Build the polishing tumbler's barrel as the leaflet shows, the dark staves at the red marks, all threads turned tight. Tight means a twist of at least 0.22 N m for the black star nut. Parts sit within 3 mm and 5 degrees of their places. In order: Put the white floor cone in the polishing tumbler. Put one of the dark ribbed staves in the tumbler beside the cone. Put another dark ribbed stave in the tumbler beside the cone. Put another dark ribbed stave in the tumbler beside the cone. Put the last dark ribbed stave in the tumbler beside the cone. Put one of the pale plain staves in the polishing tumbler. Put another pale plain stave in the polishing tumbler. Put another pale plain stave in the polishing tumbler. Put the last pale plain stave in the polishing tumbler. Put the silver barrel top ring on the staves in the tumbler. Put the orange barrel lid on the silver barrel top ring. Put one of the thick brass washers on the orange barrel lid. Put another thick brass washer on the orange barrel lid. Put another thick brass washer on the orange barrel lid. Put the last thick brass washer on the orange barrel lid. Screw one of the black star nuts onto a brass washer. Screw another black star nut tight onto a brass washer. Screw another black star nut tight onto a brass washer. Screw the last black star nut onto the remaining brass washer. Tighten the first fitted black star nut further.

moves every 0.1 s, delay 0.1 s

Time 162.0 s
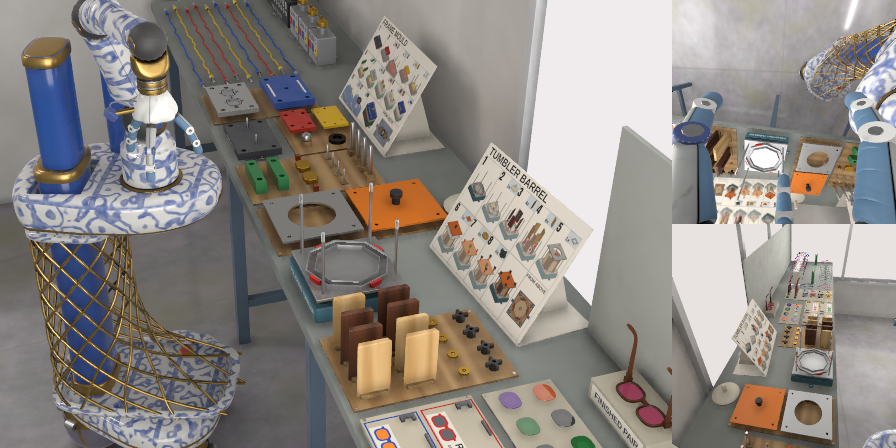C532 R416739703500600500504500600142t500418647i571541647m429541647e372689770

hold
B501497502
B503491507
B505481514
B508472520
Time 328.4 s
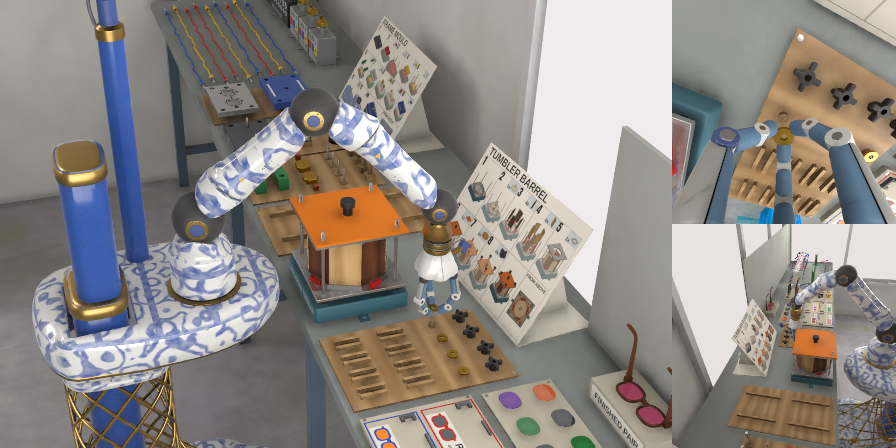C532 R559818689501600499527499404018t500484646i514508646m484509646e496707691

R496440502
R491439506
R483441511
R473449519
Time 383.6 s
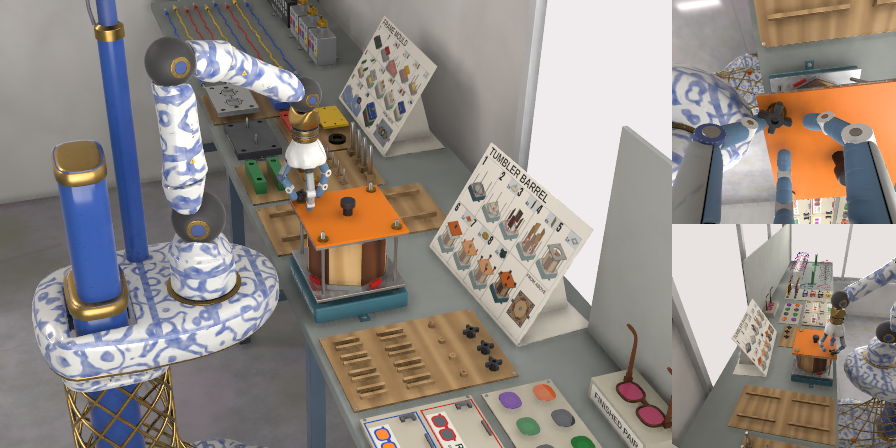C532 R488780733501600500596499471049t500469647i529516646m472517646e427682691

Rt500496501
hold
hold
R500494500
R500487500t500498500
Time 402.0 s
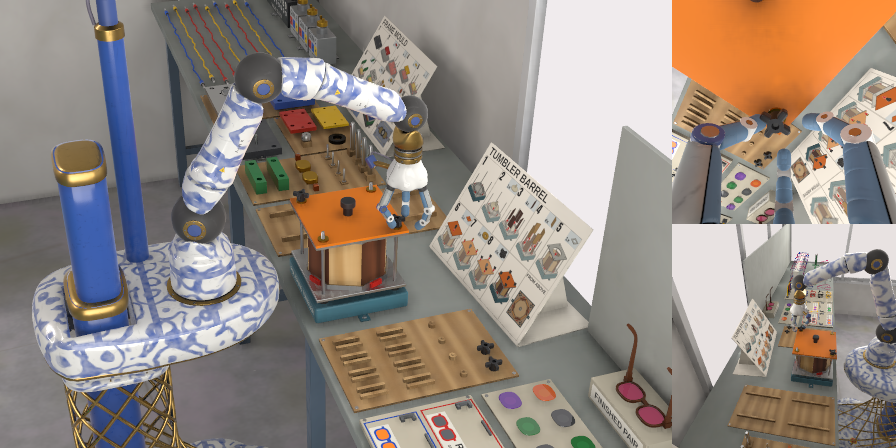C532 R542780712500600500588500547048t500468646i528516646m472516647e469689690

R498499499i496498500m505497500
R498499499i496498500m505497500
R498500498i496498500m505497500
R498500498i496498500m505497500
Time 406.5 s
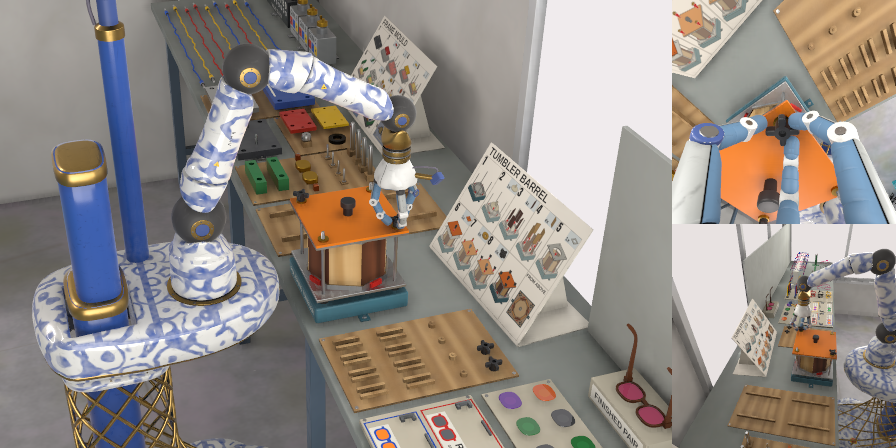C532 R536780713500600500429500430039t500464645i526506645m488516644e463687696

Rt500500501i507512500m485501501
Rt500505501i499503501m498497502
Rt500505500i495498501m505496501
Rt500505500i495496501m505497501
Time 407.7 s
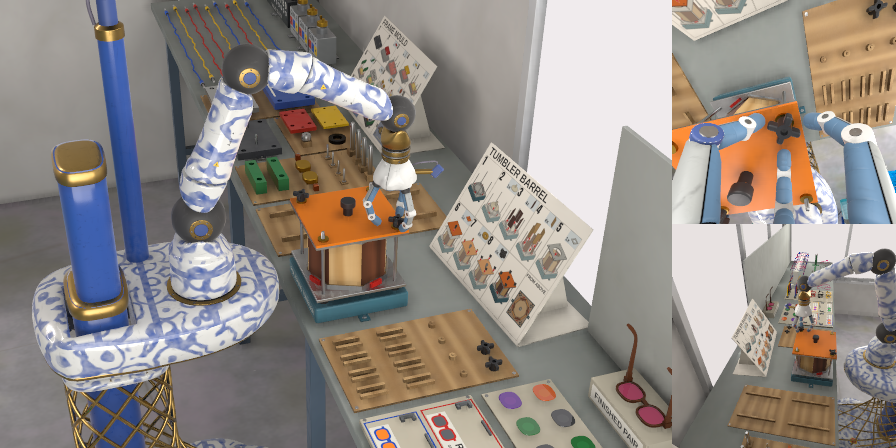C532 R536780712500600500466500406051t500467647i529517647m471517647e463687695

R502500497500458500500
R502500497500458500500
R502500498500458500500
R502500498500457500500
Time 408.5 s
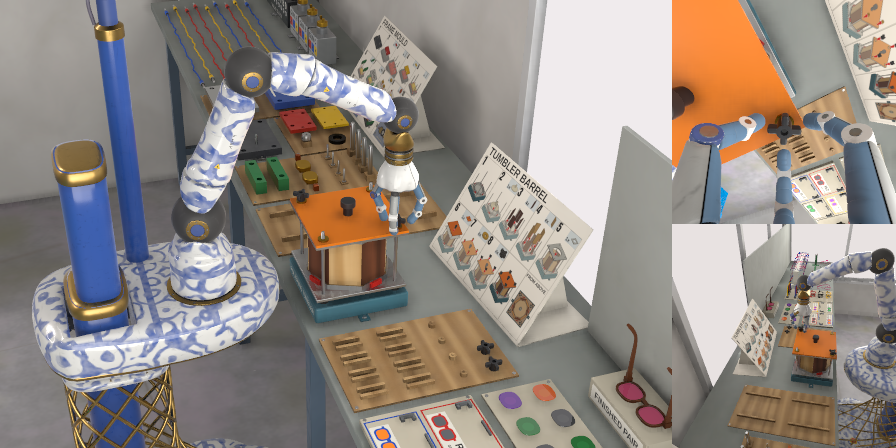C532 R538780710500600500583500444051t500467647i529517647m471517647e465687692

R503500500500457500500
R503500501500458500500
R503500502500458500500
R502500502500457500500
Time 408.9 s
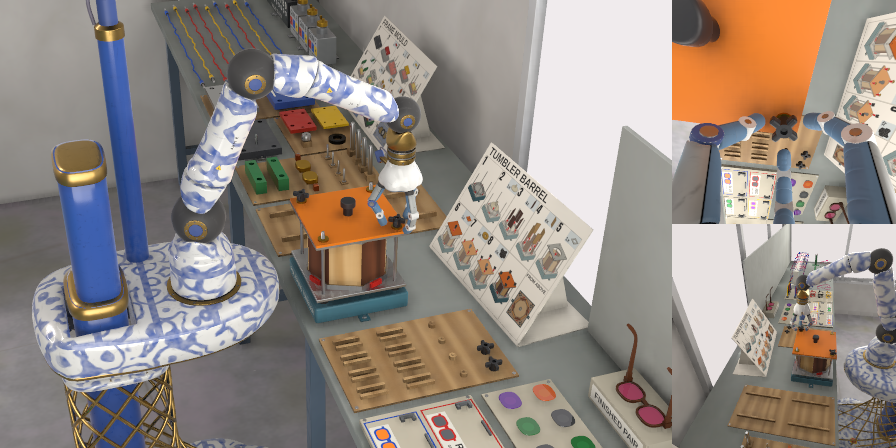C532 R540780710500600500600500506051t500467647i529517647m471517647e466687691

R502500502500457500500
R501499503500457500500
R501499503500458500500
R500500503500457500500
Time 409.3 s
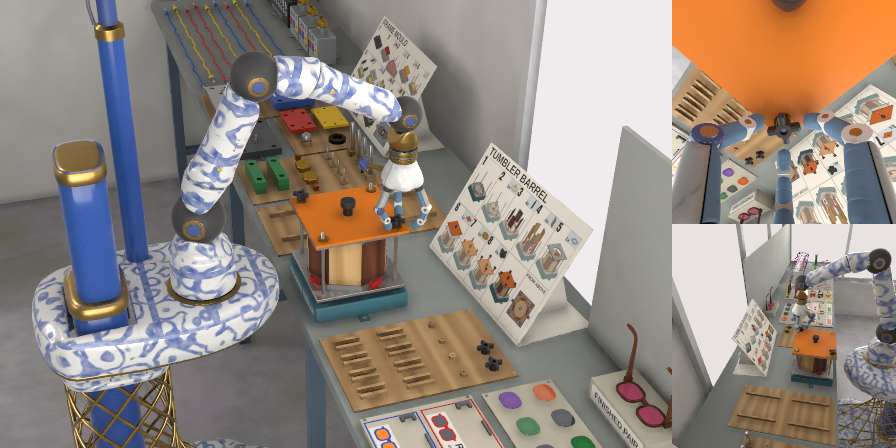C532 R540780712500600500575500566051t500467647i529517647m471517647e468688689

R500500503500457500500
R500500503500458500500e503501493
R499500502500462500500
R499500501500476500500
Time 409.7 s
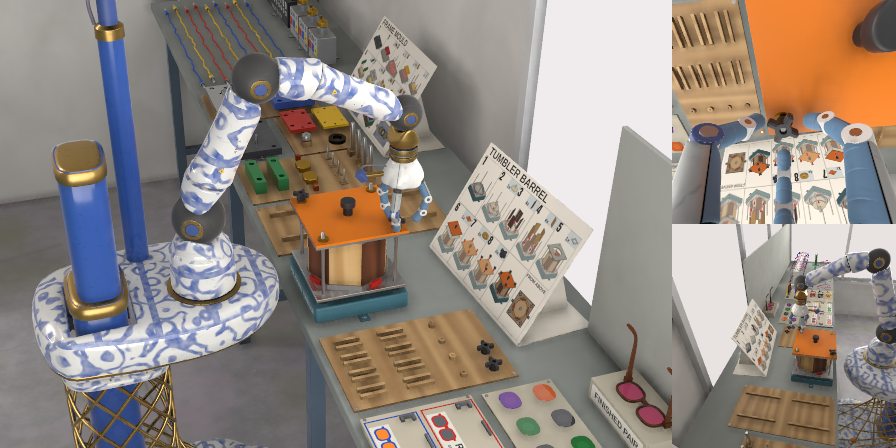C532 R540780713500600500520500598051t500467647i529517647m471517647e469688687

R499500501500491500500
hold
R500500500500500500500
hold
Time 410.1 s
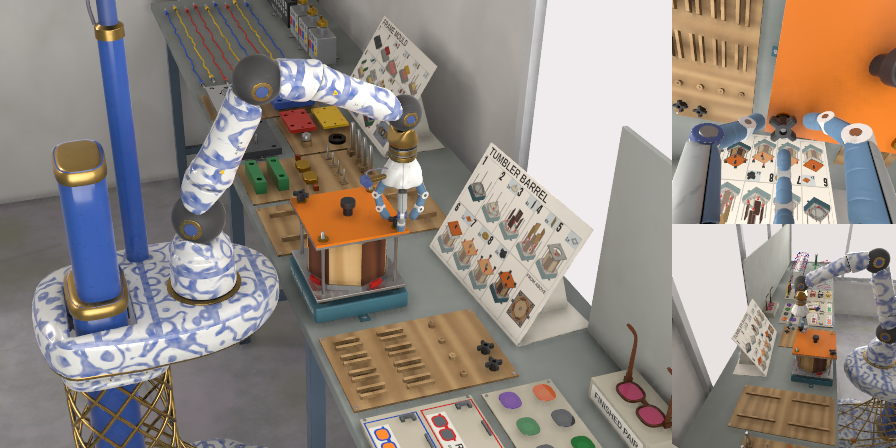C532 R540780713500600500498500600051t500467647i529517647m471517647e469688686

hold
R500499500500499500500
R501498499t500503500i497499500m503498500
Rt500505500i495498500m505497500
Rt500505500i495498500
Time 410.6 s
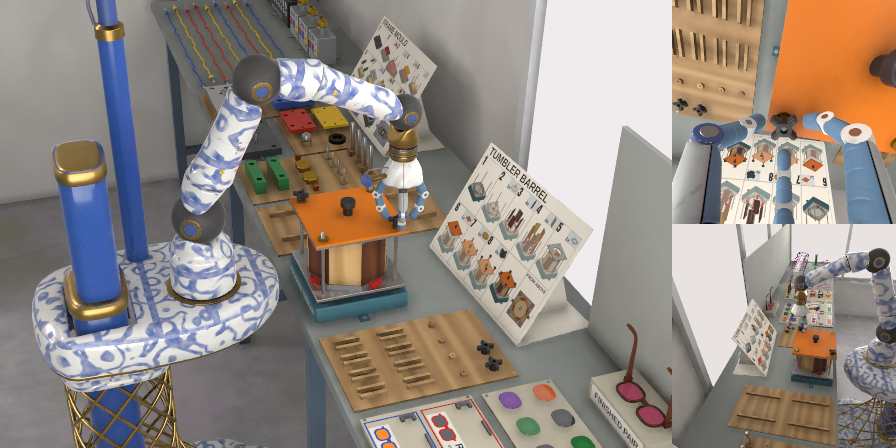C532 R540779713500600500496500600048t500468647i528516647m473516647e469688686

Rt500505500i496497500m505497500
Rt500505500i496497500m505497500
Rt500505500i496497500m505497500
Rt500505500i495497500m505497500
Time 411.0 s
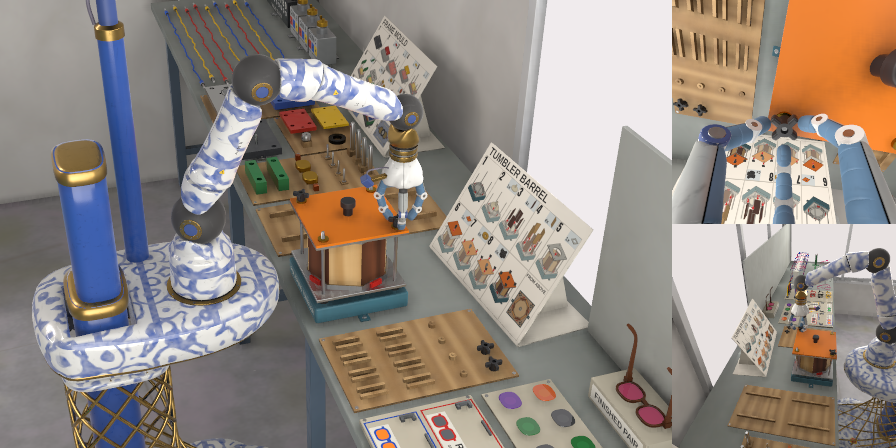C532 R540779713500600500497500600035t500475646i523513647m478512647e469688686

Rt500505500i495497500m505497500
Rt500505500i495497500m505497500
Rt500505500i495497500m505497500
Rt500505500i495497500m505497500
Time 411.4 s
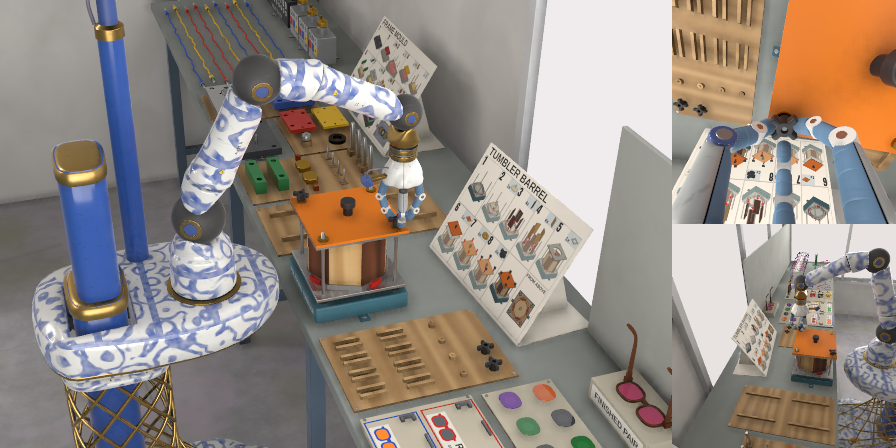C532 R540779713500600500497500600022t500481647i517510647m484509647e469688686

Rt500505500i495497500m505497500
Rt500500499i499499499m505497499
Rm505497500
Rm505497500
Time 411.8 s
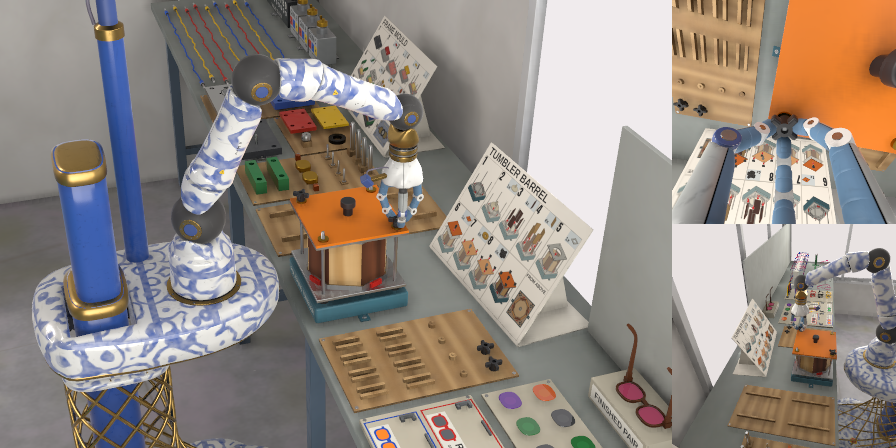C532 R540779713500600500497500600016t500482647i516510648m490506647e469688686

Rm504498500
hold
Rt500508497i488493494m510494493
Rt500516492i478487487m519489485
Rt500522488i472484480m525485478
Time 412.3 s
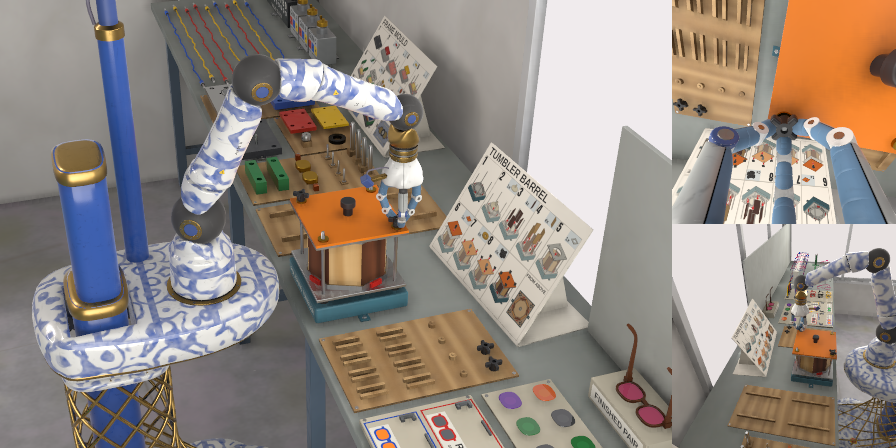C532 R540780713500600500497500600011t500483646i515509646m495503646e469688686

R500499500499502500500i473484481m523486480
R500499499499514500500t500520489m523487481
R500499498500528499500
R500499497500534499500m521486481
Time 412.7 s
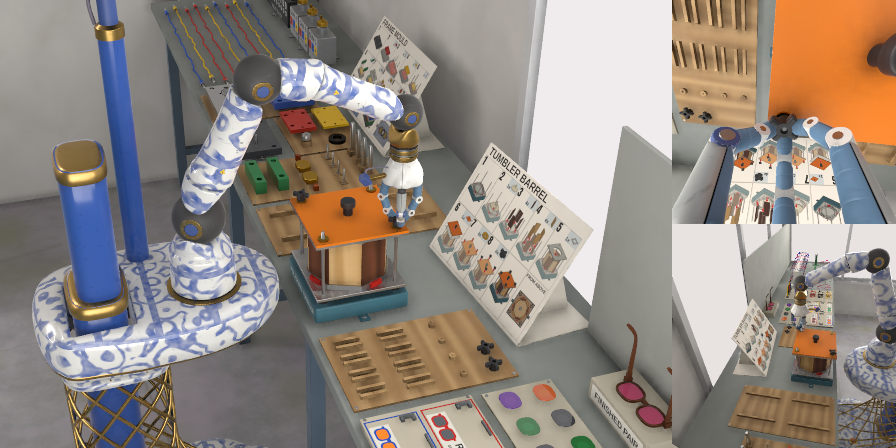C532 R541780713500600499511501599009t500484645i516507646m497503645e469689687

R499499497500536500500i470487480m519485482
R498499497500536501500i467490480m517483483
R496499497500536500500t500515491i463493480m513483486
R495498498500536500500i462494479m511482486
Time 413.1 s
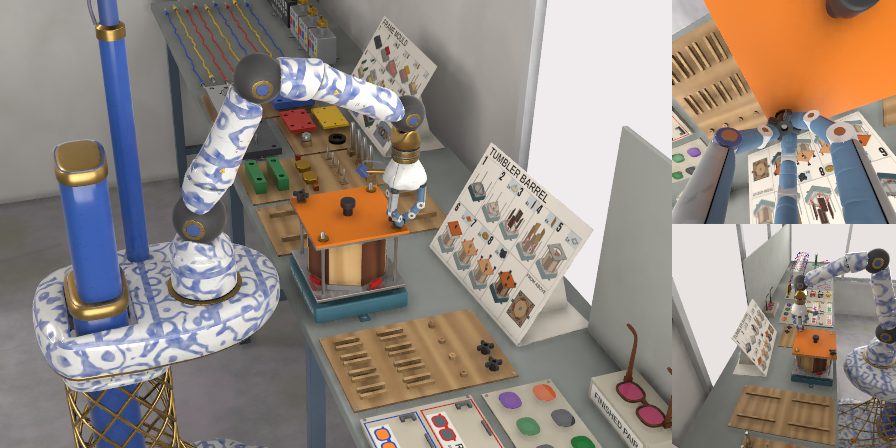C532 R542780712500600500560500580012t500488644i523503647m503506643e469688688

R495498499500535500500t501514492i460496479m510481487
R496499500500522500500
R496499502500509501500t501514492i458498478m509480487
Rt501513492i457499477m507479487
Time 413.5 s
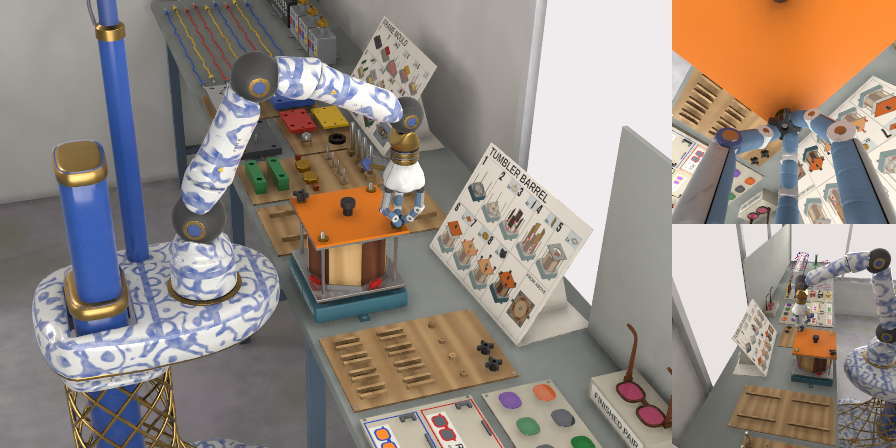C532 R541780710501600500585499553013t500489644i524503647m504506642e468688689

Rt502513492i456500477m507478487
Rt501510494i463498483m508485490
Rt500503498i489498496m502495497
R496498503500503500500t500499500i501500500m499500500
Rt500498500m499500500
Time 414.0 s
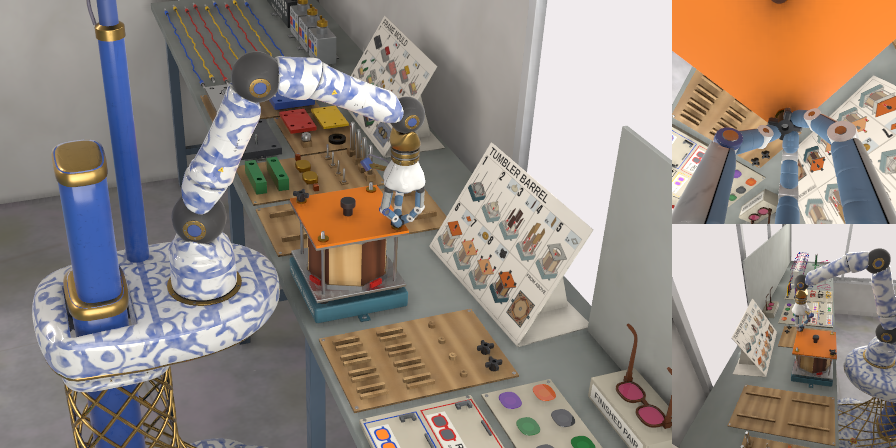C532 R541780710500600500585500553014t500489644i525503647m505507642e468688689

Rt500497500i500501500m498500500
Rt500496500i500502500m497500500
Rt500491501i502505500m490502501
Rt500481503i506509499m474507503
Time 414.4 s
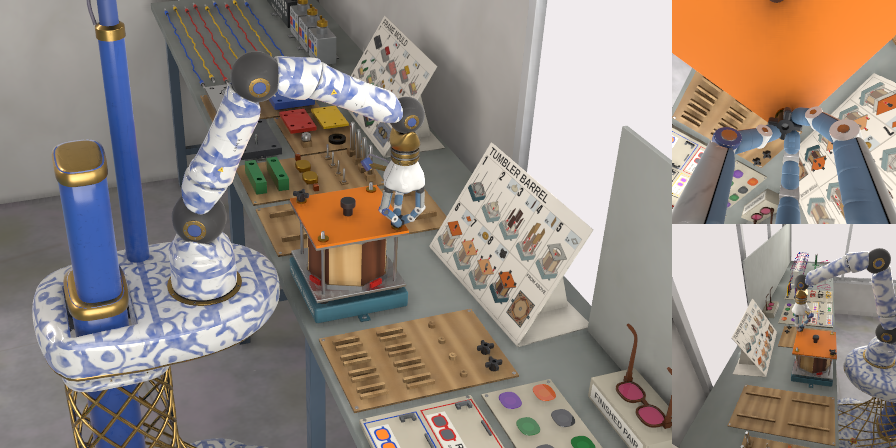C532 R541780710501600500586500551017t500489643i528502647m504509642e468688689

Rt500474504i508517499m466511503
Rt500468504i507517499m468509502
Rt500467504i502511499m486504501
R492501504t500467504i497501500m498500501
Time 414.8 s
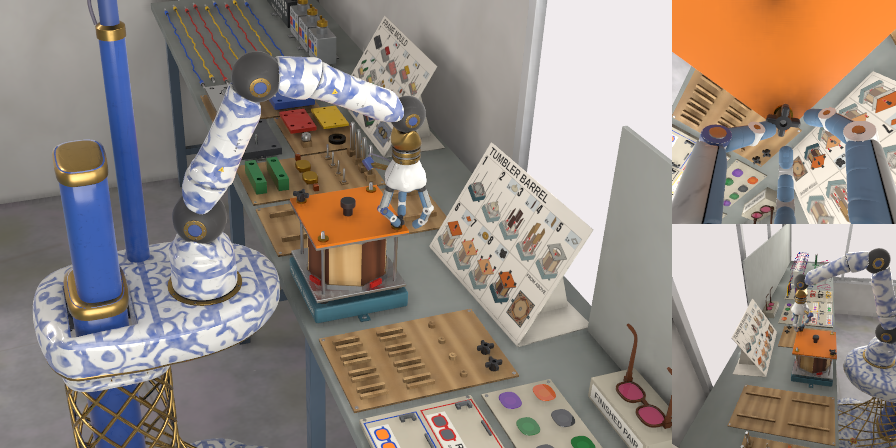C532 R543779710501600500586499551049t500477642i535519646m470518645e468688689

Rt500468504i495497500
Rt500503502i494496501
Rt500517501i496497501
Rt500518500m500499500
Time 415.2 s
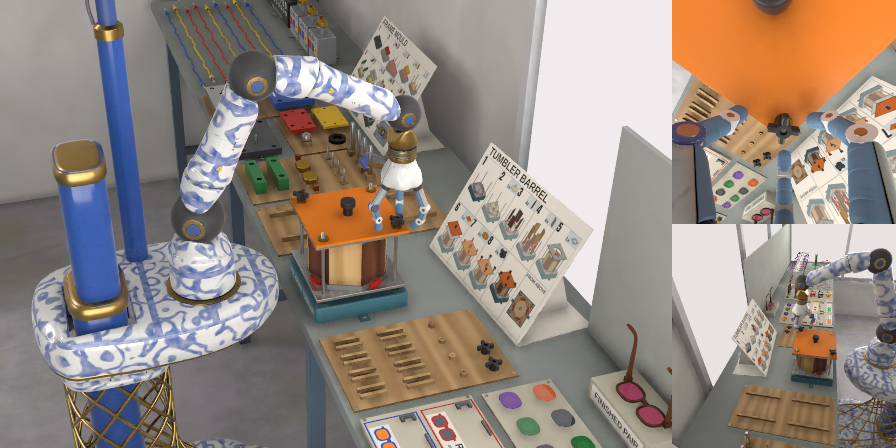C532 R540779711500600500586500551065t500448646i531518646m471517646e467688690

Rt500510499
hold
Rt500502500
hold
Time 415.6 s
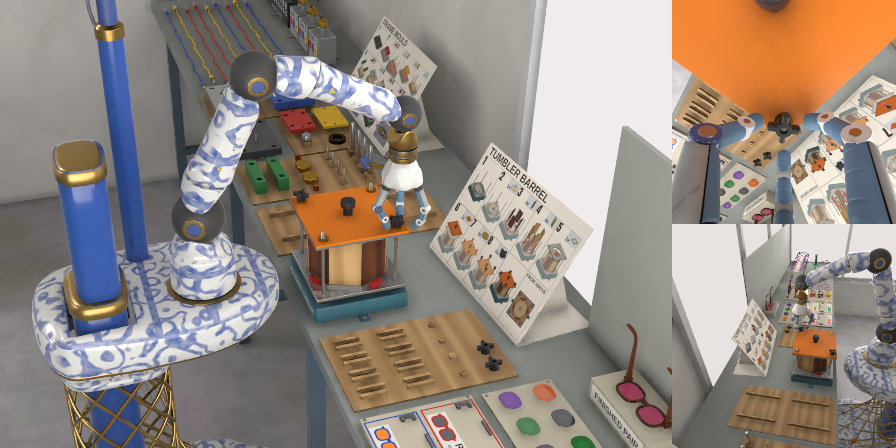C532 R540779711500600500586500551051t500466646i529517647m471516646e467688689

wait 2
R500494500
R500487500
R502478498500499500500
R505475495500498500500
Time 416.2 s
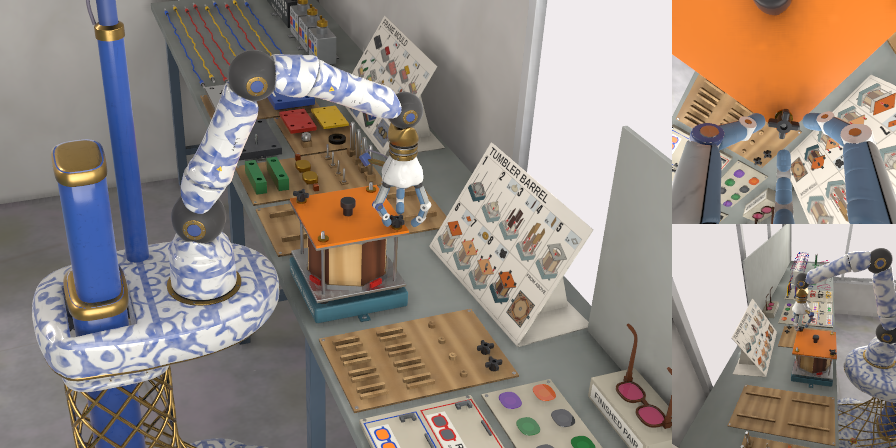C532 R540777711500600500586500551050t500467647i529517647m471516646e466687689

R511487489500496500500
R519503482500493500500
R528517473500491500500
R534527468500489500500
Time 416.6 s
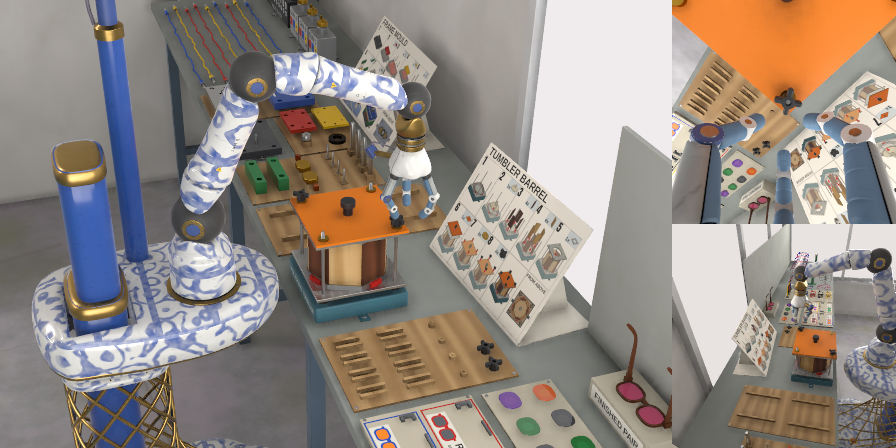C532 R547772705500600500581500558050t500467647i529517647m471516646e472690687

R536531465500487500500
R537532463499487500500
R538533463499487499500
R538534463500486499500
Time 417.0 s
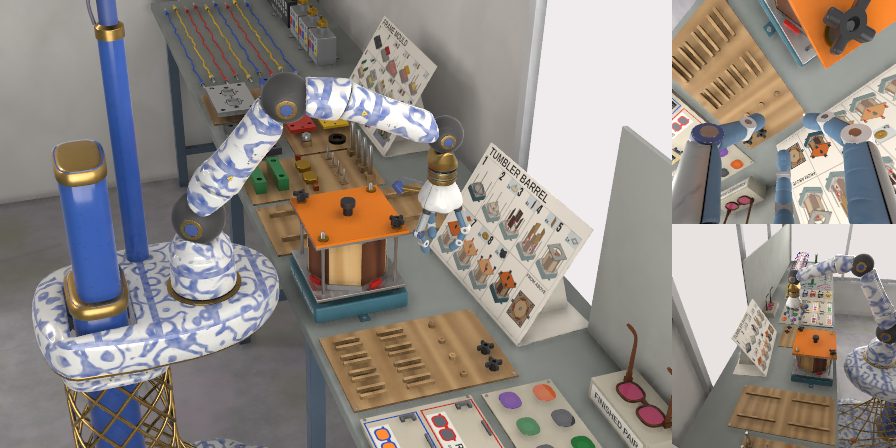C532 R561784692499600500571501571050t500467647i529517647m471516646e485698683

R537533464500487499500e533536478
R536535465500488499500
R532542470500489499500
R526548476499491499500
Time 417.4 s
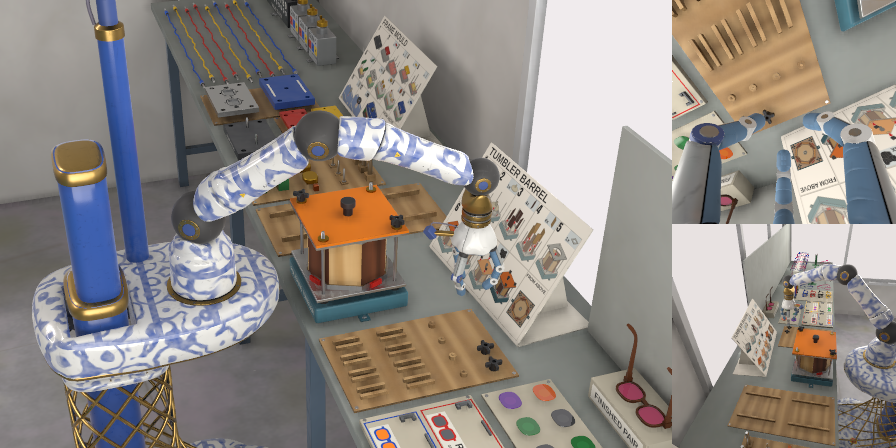C532 R580801675499600500553500585050t500467647i529517647m471516646e504719672

R517546484499494498500
R509541492500496498500
R504529496
R501518499
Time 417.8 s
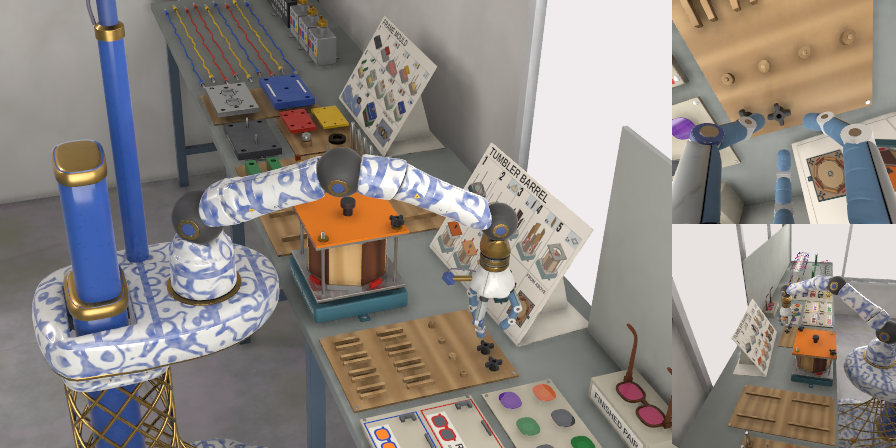C532 R587819669499600500546500589050t500467647i529517647m471516646e510730670

R500508500
R500503500
hold
hold
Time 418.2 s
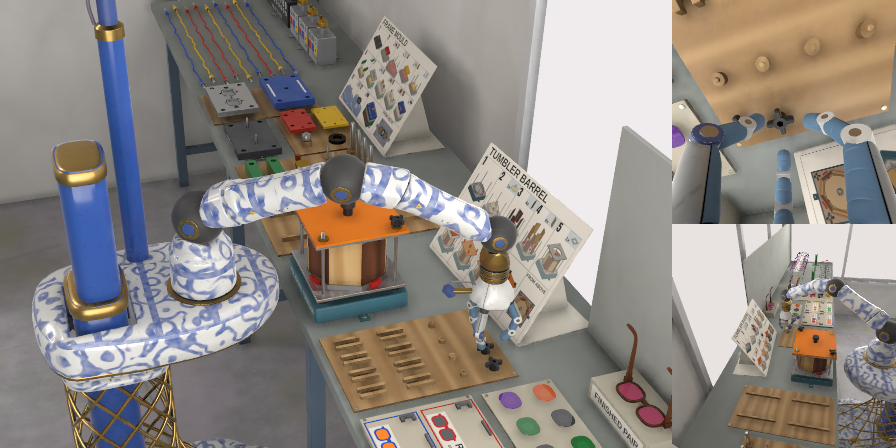C532 R587824669500600500546500589050t500467647i529517647m471516646e511732670

hold
R500506501
R500512501
R501514500
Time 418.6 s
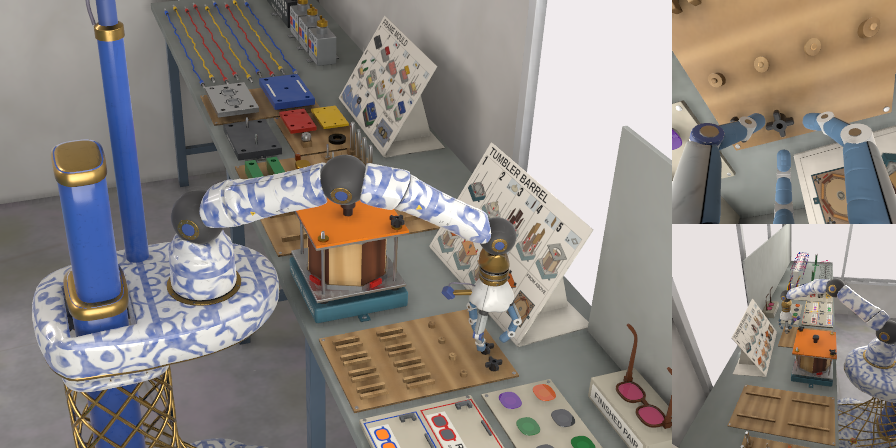C532 R587826669500600500546500589050t500467647i529517647m471516646e511733670

R501512500499500500500
R500507500
hold
hold
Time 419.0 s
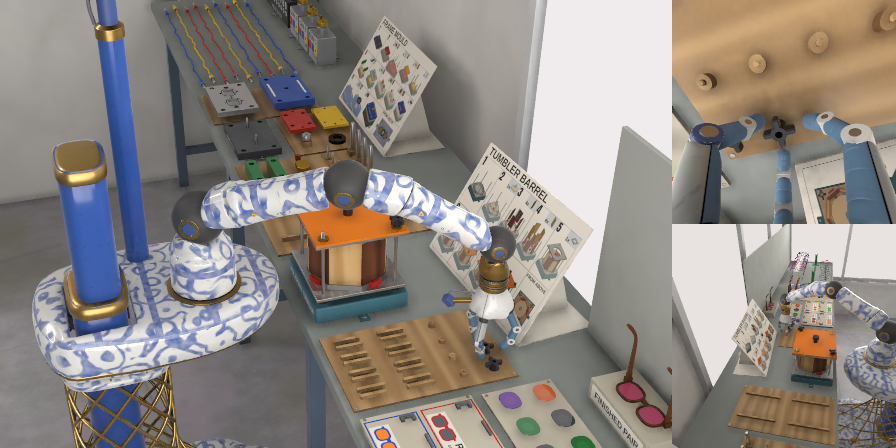C532 R587830669500600499546501589050t500467647i529517647m471516646e512736670

Rt500505500i495497500m504498500
R500500500
Rt500505500i495497500
Rt500505500i495497500m504498500
Rt500505500i495497500m504498500
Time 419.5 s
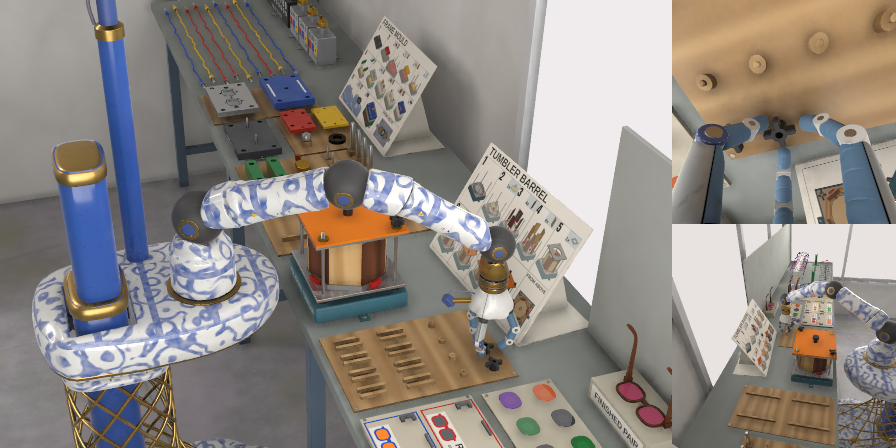C532 R587830669500600499546501589041t500472647i524514647m474515646e512735670

Rt500505500i495497500
Rt500505500i495497500m504498500
Rt500505500i495497499
Rt500499500i499499500m504498501
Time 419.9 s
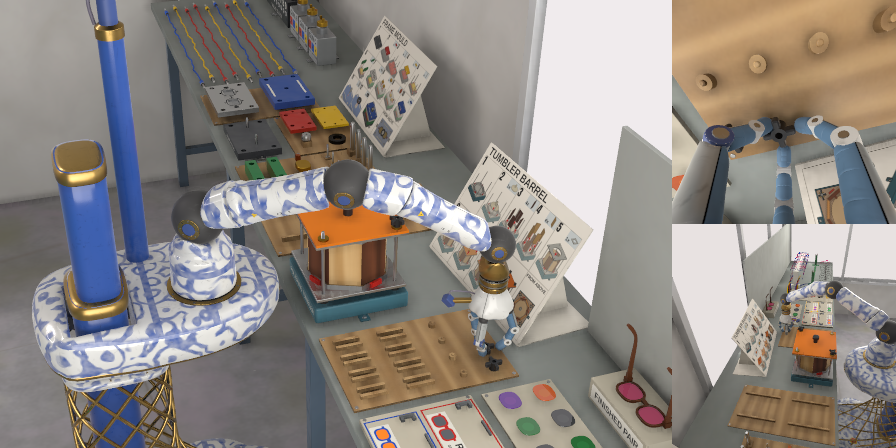C532 R587830669500600499546501589031t500477647i519511647m478513646e512735670

Ri500499499m504498500
Rt500499499m504497500
Rt500506498i493496497m505497498
Rt500516494i482490491m514492492
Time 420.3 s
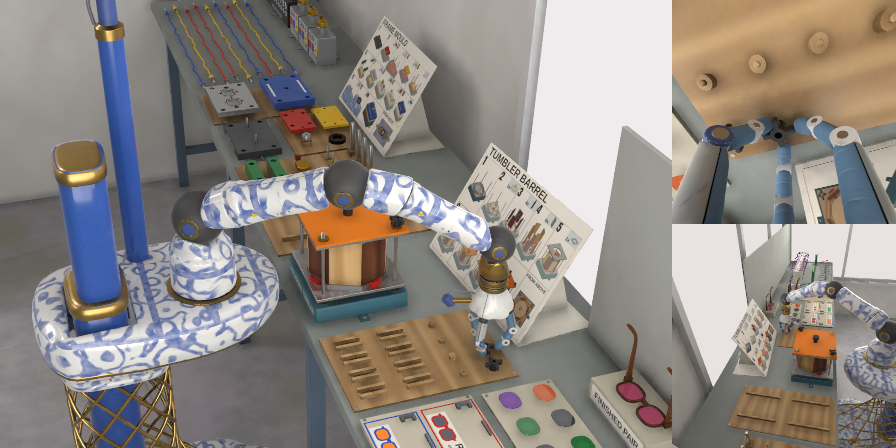C532 R587830669500600499546501589029t500476647i519511647m481511647e512735670

Rt500523490i473485484m523486485
Rt500523488i472483481m526485482
Rt500517492i480487488m519488489
Rt500516493i482487490m517489490
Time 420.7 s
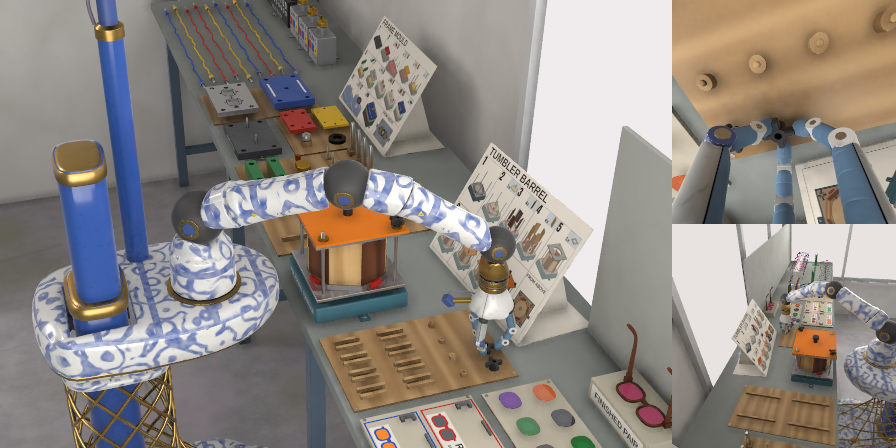C532 R587830669500600499546501589024t500479646i515511646m483510646e512735670

Ri482487489
hold
R500497500
R500492500
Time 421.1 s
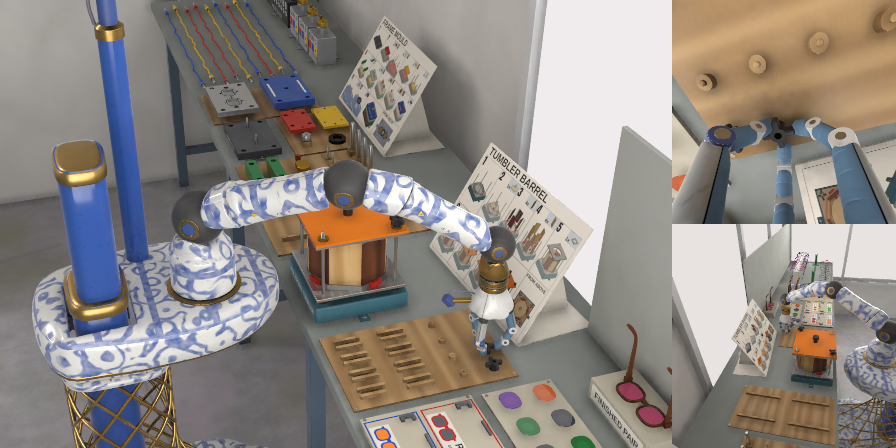C532 R587830669500600499546501589024t500479646i516510646m483510646e512735670

R497483502
R491473504
R481467507500499500500
R467466512501498501500
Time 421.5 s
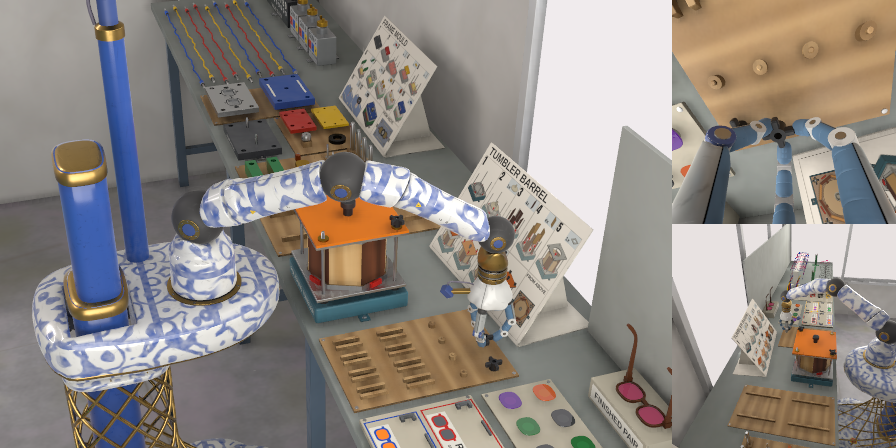C532 R585823670500600499546501589024t500479646i516510646m483510646e510730671

R458467516501497501500t500518492i481486488m518488489
R454469518500497501500t500520490i478484486m521486487
R453470518500498501500t500522488i476483483m523485484
R453469518500498501500t500523488i475482482m524484484
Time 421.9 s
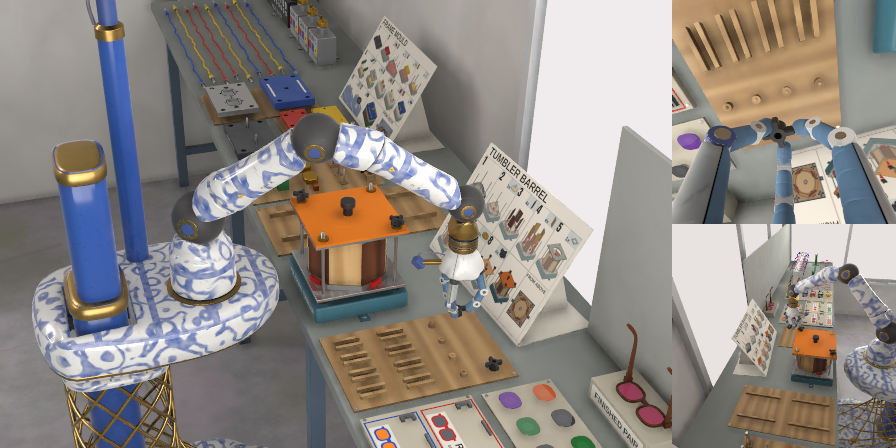C532 R566807677501600499542500591024t500479646i516510646m483510646e491704673

R453469518500497501500
R453470518501497501500
R453470518501497502500
R453469518500497502500
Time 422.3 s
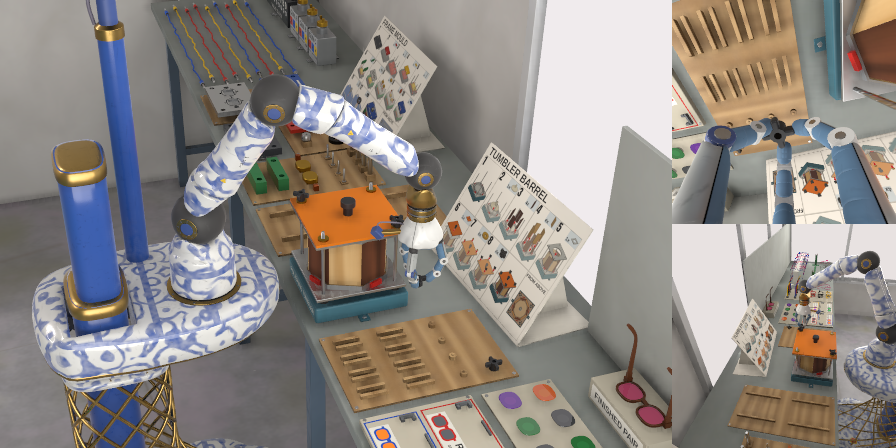C532 R547795683501600500539500592024t500479646i516510646m483510646e476693677

R453469518500498501500
R453469518501498501500
R453469518501497502500
R453469519500497502500
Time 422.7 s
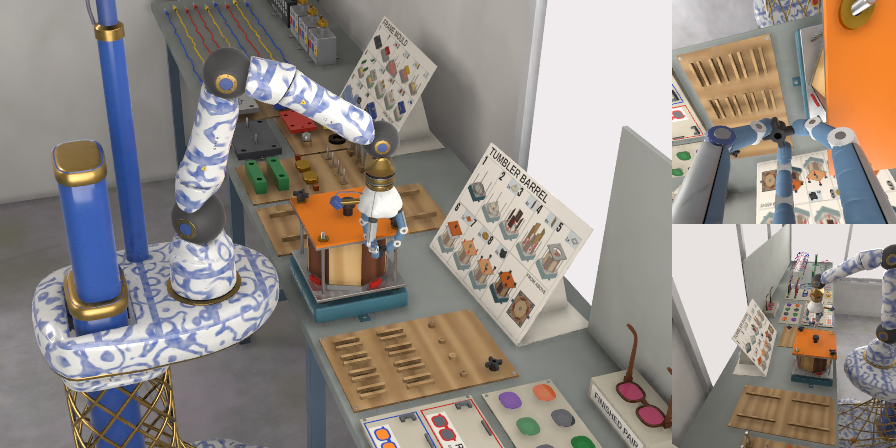C532 R526782690501600500536500593024t500479646i516510646m483510646e453683685

R456472518500497501500
R460475515
R467485512501498502500
R477500509
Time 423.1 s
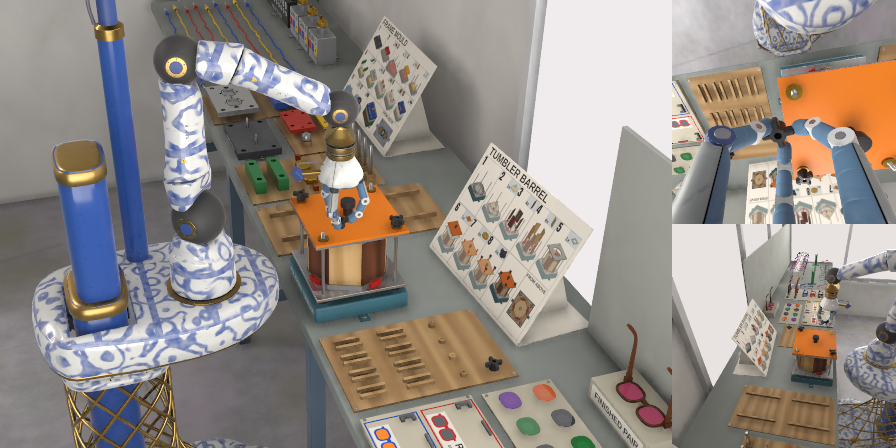C532 R506769697501600499533500595024t500479646i516510646m483510646e428682694

R487510505500499501500
R494512502t500521490i478483485m520485487
R498509501t500517492i483486489m515487491
hold
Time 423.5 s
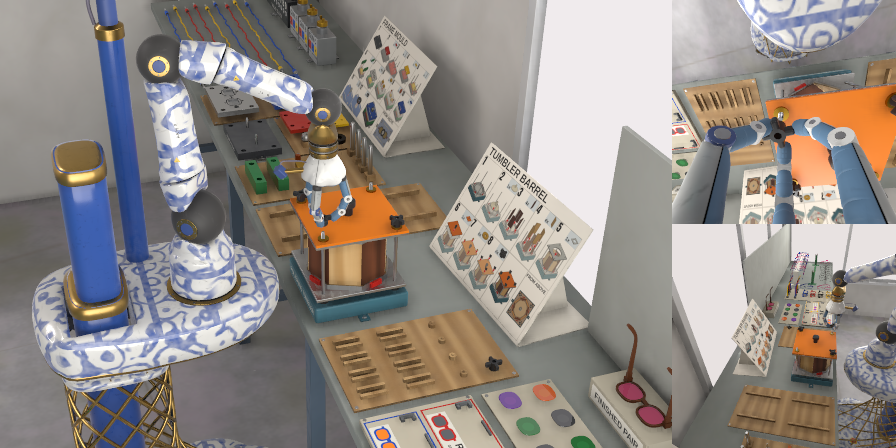C532 R499772699500600500531500595024t500479646i516510646m483510646e422683696

R500501500
hold
hold
R501500500
hold
